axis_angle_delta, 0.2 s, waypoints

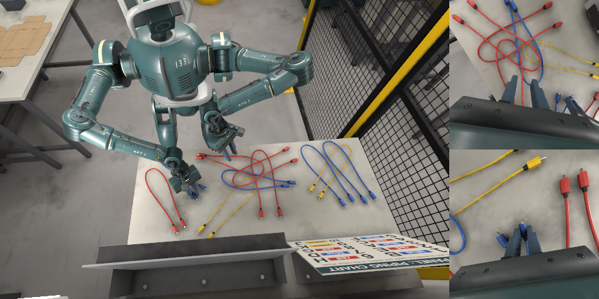R 497 58 17, 35 21 -91, 52 -86 0, 14. L 384 221 122, 28 29 -92, 74 -67 2, 28. Base. Camera 794 184 887, -49 1 -87, 7 100 -2

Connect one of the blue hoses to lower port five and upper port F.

right position: 0.3 -0.8 3.5; rotation: 0.78 0.37 -0.50 3.5; gripper: 0.0
left position: 0.9 -2.4 -1.0; rotation: 0.75 -0.47 0.47 1.1
base: 0.0 0.0 0.0
